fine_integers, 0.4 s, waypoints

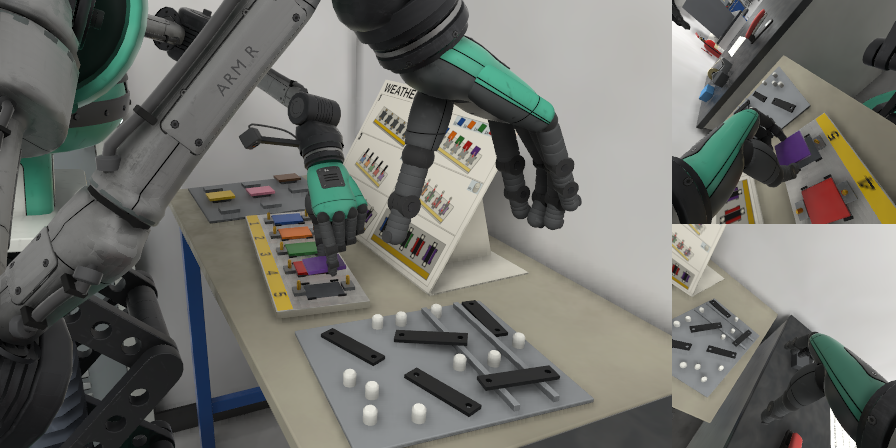R 321 -434 265, 0 0 -100, 100 0 0, 96, tips 15 -12 123, 21 106 124, 4 106 125, -13 107 122, -28 104 102. L 376 -52 63, 4 0 -100, 16 99 0, 25, tips 15 -19 124, 15 -72 125, 7 -45 63, -10 -43 56, -22 -42 51. Base. Camera 65 -768 413, 39 85 -35, 91 -41 0
32092,-43401,26472,-22209,-22209,10,9600,1495,-1203,12307,2112,10564,12424,395,10632,12533,-1255,10668,12163,-2816,10435,10223,37553,-5204,6319,2422,30875,22,2486,1540,-1853,12433,1486,-7213,12545,658,-4465,6307,-1000,-4255,5596,-2190,-4198,5070,0,0,0

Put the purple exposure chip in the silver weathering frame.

32075,-43360,26505,-22208,-22212,0,9600,1492,-1200,12307,2113,10562,12425,393,10631,12533,-1256,10665,12164,-2816,10434,10224,37593,-5502,4931,2385,30832,-45,938,1627,-3374,12136,1670,-5740,12226,658,-4467,6299,-1047,-4205,5655,-2137,-4156,5097,-4,-1,0
